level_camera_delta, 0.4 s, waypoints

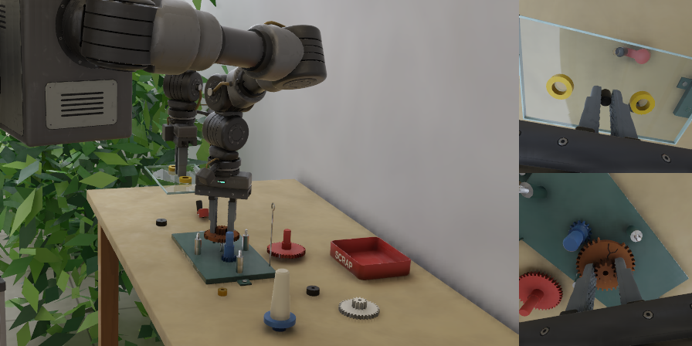R -52 561 1615, 0 100 0, -99 0 17, 25. L -166 518 1899, 0 100 0, 34 0 -94, 13. Base. Camera 627, 1 26 97, 100 -5 0

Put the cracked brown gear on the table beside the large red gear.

R508390497500500500475 L500499500500500500487 B500500500
